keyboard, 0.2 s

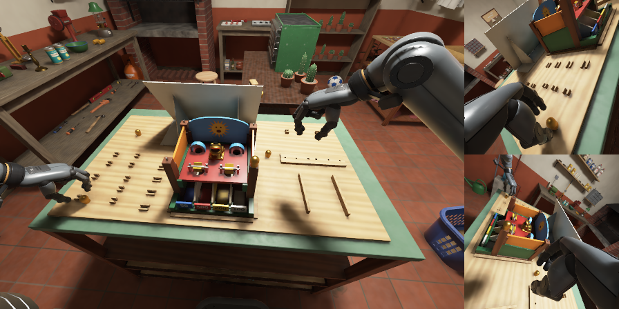R 208 295 370, -1 100 0, -83 0 56, 30, tips 17 24 124, 26 70 125, 6 70 124, -13 40 67. L -483 473 295, 0 100 -1, -56 0 -83, 36, tips 16 -20 123, 26 -73 125, 6 -73 125, -13 -40 67. Base. Head 3 46. Camera 541, 0 72 70, 100 0 0

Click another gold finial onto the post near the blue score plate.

L> d2 f16 s1
